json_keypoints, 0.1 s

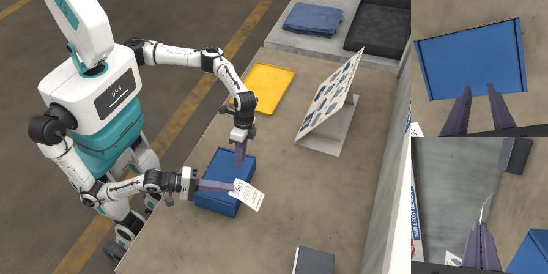R 617 -59 188, 88 43 -18, -16 -8 -98, 0. L 579 93 146, 1 -18 -98, -7 98 -18, 30. Base. Camera 945 -670 1187, -38 57 -73, 87 49 -7
{"right": {"points": [511.1, -110.9, 209.2, 618.8, -58.1, 197.9, 615.6, -59.7, 178.0]}, "left": {"points": [577.7, 113.9, 264.4, 577.2, 117.1, 141.9, 580.5, 68.0, 150.8]}, "base": [0.0, 0.0, 0.000]}

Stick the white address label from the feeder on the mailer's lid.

{"right": {"points": [526.5, -92.4, 209.2, 632.3, -35.9, 198.0, 629.1, -37.6, 177.9]}, "left": {"points": [586.6, 134.3, 264.4, 586.0, 137.5, 141.9, 591.0, 88.5, 150.8]}, "base": [-11.7, -0.3, -0.035]}
